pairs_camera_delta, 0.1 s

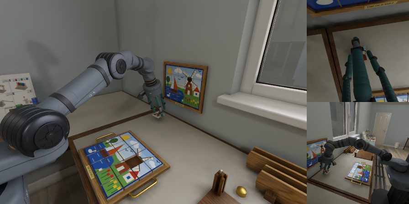R 41 53 887, 27 78 57, 93 -5 -36, 61. Base. Camera 431, -1 -93 -37

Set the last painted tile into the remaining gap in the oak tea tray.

position x=-10 y=+4 z=-39 rotation rx=+0.5 ry=+0.6 rz=+0.0 grip=-5 | base forward=+0 left=+0 turn_left=+0.0
